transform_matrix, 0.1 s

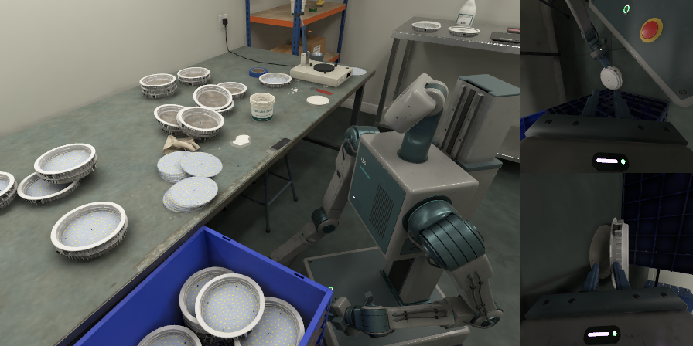R 491 -137 52, 48 71 -52, 29 43 86, 25. L 287 120 390, 41 -58 -71, -41 58 -71, 26. Camera 607 657 1412, -15 -79 -59, -98 19 -1
right matrix: -0.827 0.288 0.483 0.491 0.562 0.428 0.708 -0.137 -0.002 0.857 -0.516 0.052; gripper: 0.025
left matrix: -0.818 -0.407 0.406 0.287 -0.575 0.579 -0.578 0.120 0.000 -0.707 -0.708 0.390; gripper: 0.026

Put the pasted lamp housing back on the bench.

right matrix: -0.804 0.257 0.536 0.496 0.595 0.348 0.725 -0.131 -0.001 0.902 -0.432 0.055; gripper: 0.026
left matrix: -0.818 -0.407 0.406 0.287 -0.575 0.580 -0.578 0.120 0.000 -0.706 -0.708 0.390
